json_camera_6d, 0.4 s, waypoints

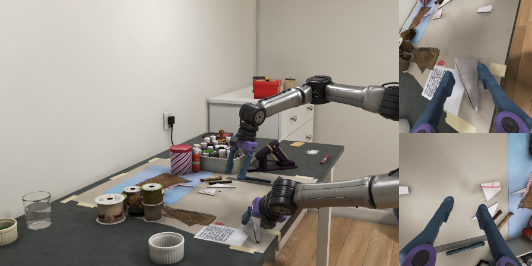R 124 135 1511, -27 95 17, -65 -30 70, 46. L 159 245 1219, -21 44 87, 97 22 12, 46. Camera 550, -2 -98 -22
{"right": {"position": [0.124, 0.135, 1.511], "rotation": [-0.714, -0.078, -0.695, -0.648, -0.303, 0.699], "gripper": 0.046}, "left": {"position": [0.159, 0.245, 1.219], "rotation": [0.141, -0.868, 0.477, 0.968, 0.222, 0.119], "gripper": 0.046}}

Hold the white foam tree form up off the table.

{"right": {"position": [0.113, 0.119, 1.630], "rotation": [-0.896, -0.302, -0.326, -0.264, -0.228, 0.937], "gripper": 0.046}, "left": {"position": [0.159, 0.245, 1.219], "rotation": [0.140, -0.868, 0.476, 0.968, 0.221, 0.118], "gripper": 0.046}}
